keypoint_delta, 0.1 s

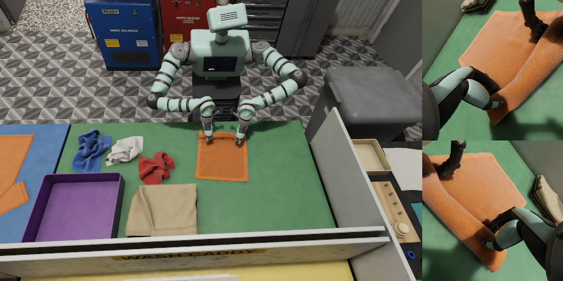R 43 1125 827, 1 97 24, 6 24 -97, 21, tips 13 23 105, 18 56 105, 4 56 106. L 203 1126 818, 2 97 25, 16 -25 96, 21, tips 13 -23 105, 18 -56 105, 4 -56 105. Base. Camera 1953, 4 81 58, 100 -5 0

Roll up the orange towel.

R501497512499511475499501464t500497500i500502500m500501500 L501497513498510474497501463t500502500i500498500m500498500 B500500500
